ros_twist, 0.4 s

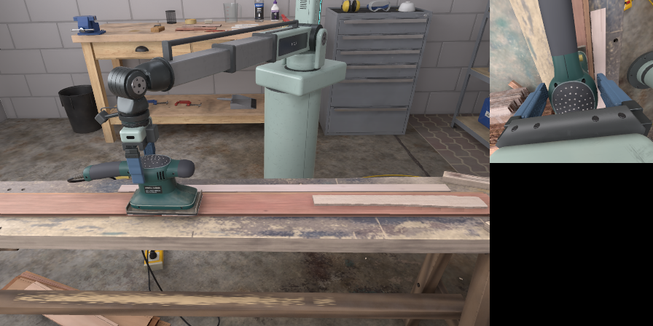R 285 -931 130, 0 0 -100, -70 71 0, 94. Camera 1009 -1249 561, -64 59 -50, 69 73 -2

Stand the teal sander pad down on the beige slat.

twist: {linear: {x: 0.000, y: 0.000, z: -0.056}, angular: {x: 0.00, y: 0.00, z: -0.02}}
gripper: {position: 0.094}
